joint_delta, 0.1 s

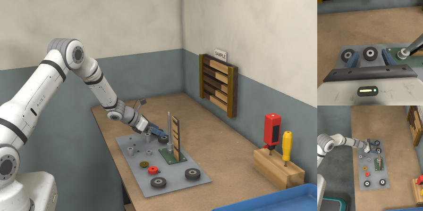R joints -57 53 93 -106 34 -43, 553 531 886, 78 20 -59, 25 -97 0, 70. Torso joints 519. Base. Camera 424 -828 1520, 9 93 -35, 99 -12 -5

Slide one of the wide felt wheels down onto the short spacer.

R501499499499495497500 B500500500
